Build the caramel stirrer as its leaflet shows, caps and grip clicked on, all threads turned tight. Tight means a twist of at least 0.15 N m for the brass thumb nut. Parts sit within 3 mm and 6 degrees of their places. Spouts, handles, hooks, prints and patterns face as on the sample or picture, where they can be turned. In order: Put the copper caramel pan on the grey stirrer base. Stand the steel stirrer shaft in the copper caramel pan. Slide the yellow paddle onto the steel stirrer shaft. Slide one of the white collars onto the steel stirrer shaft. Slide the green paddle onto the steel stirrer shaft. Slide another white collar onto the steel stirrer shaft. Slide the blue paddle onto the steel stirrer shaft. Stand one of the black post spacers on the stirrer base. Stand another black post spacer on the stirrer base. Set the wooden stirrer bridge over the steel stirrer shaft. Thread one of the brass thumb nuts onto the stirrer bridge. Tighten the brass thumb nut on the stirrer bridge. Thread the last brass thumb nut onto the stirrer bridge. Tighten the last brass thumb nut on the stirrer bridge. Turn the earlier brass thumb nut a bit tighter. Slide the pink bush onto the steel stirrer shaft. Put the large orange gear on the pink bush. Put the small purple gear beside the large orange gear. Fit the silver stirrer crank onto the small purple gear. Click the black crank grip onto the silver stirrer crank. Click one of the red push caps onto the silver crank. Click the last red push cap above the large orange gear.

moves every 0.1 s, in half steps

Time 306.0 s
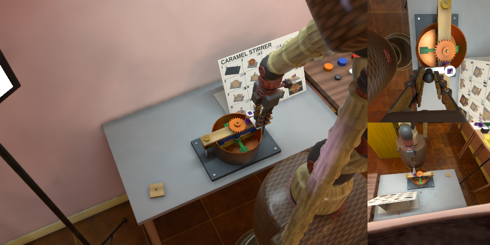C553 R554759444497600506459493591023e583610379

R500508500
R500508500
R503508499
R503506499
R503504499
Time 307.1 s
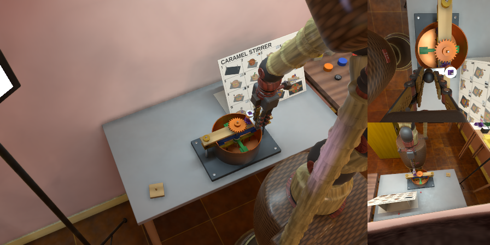C553 R554761445497600506459493591023e582610381

R503500499502500501500
hold
R503502497504500502500
R503504497505500504500
R503506497507500505500
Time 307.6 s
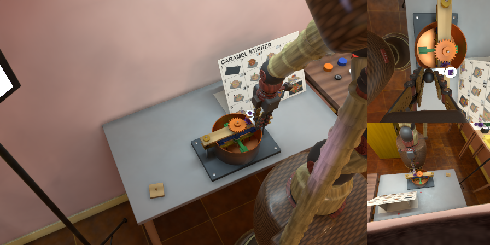C553 R554762444495599509459489591023e583610379

R503510497507500503500
R501510498507500503500
R501512498506500502500
R503514499506500502500
R503514499506500502500
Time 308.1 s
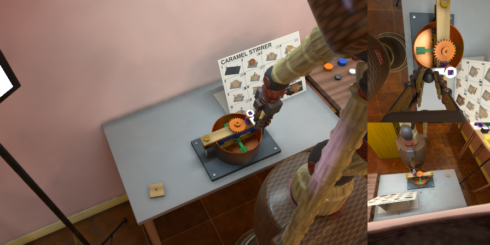C553 R554763444492598516460482590023e584610377

R503516499503500503500
R502516501501500503500
hold
hold
R502516501500500500500
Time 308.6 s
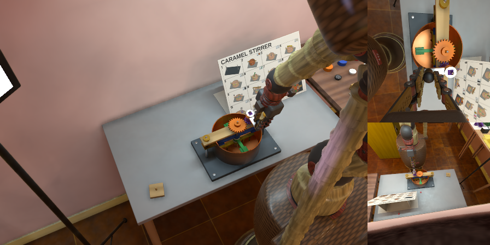C553 R554763444491598518460479589023e584611375

R502518501502500501500
R502520501504500502500
R502524501504500502500
R501524503504500502500
R501524503
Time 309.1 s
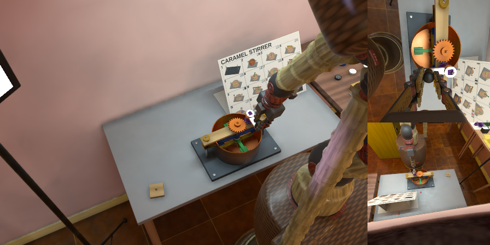C553 R555763443489597523460475588023e585611374

hold
hold
R500526504
R498528504500502500500
R498530504502502501500
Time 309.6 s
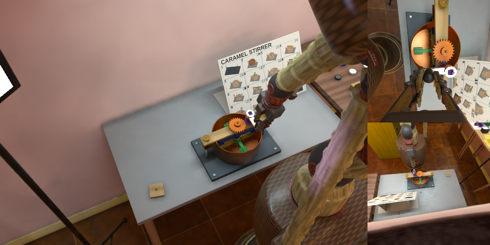C553 R554764443489597523461474588024e585611374

R500532504502500501500
R500532504
R500532506499500502500
hold
R498532506500500500500
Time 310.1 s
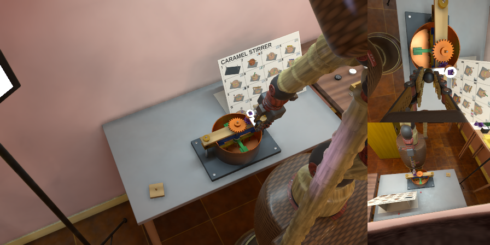C553 R555764443488596525461472588023e585611374

hold
hold
R498530506496500498500
R498526506493500497500
R497522507489500495500
